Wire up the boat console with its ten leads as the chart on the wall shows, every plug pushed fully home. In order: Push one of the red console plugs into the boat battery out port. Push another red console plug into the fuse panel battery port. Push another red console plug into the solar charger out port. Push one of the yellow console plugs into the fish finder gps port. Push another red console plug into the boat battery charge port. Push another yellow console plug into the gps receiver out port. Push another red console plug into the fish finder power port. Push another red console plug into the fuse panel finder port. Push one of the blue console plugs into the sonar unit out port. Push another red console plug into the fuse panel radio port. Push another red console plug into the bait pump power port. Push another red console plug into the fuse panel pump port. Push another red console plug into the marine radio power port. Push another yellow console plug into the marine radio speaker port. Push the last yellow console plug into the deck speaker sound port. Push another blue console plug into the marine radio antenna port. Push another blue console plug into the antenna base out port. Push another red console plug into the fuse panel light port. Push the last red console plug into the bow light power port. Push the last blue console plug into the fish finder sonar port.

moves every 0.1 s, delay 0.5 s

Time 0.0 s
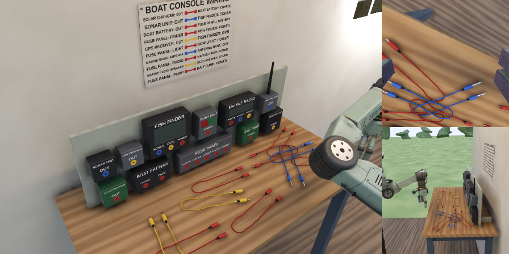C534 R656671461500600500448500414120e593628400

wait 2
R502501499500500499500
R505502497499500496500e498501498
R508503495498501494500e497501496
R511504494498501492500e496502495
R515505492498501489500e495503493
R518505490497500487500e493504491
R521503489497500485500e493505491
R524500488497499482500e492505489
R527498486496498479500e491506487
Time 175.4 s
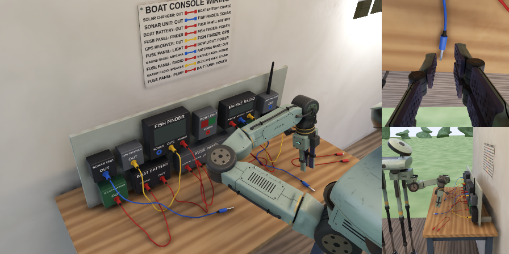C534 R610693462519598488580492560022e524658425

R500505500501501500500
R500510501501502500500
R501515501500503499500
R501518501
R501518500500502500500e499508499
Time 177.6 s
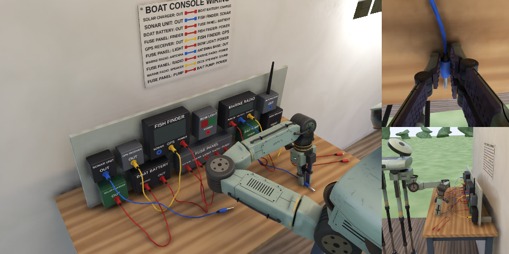C534 R611709462518597487585491552012e523666425

R497467508500486500500
R496462512499475501500e499473498
R495459516499466501500e498466495
R495460519499461500500e500464494
R496464522499459500500
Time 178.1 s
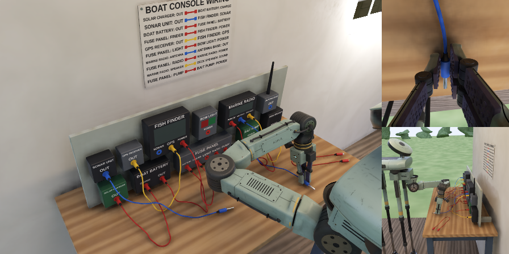C534 R610703463519597488583491554011e523664425

R497468527499458500500
R499472529499459500500e509469501
R501474532499458500500e513466503
R501476535499458500500e516467505
R501479535500458500500e518475508
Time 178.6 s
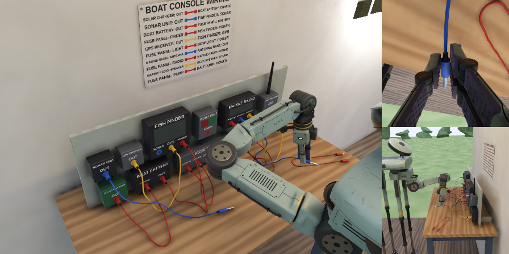C534 R608682472522598499535493594011e523647423

R501481533500459499500e518487513
R500484532500458499500e518492515
R499488530500457499500e518496516
R498493526500457500500
R497497523500458500500e517495512
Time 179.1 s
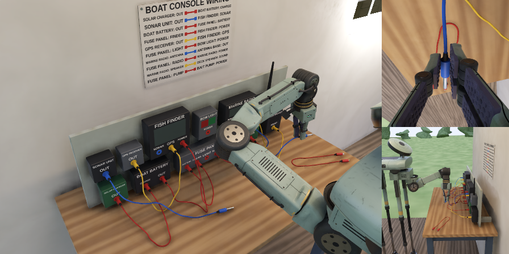C534 R608668490517598512458496591011e531630425

R495500521501459499500e515500513
R494504519501458499500
R493505518500459499500
R493505517501460499500
R492506518501464499500e516494508
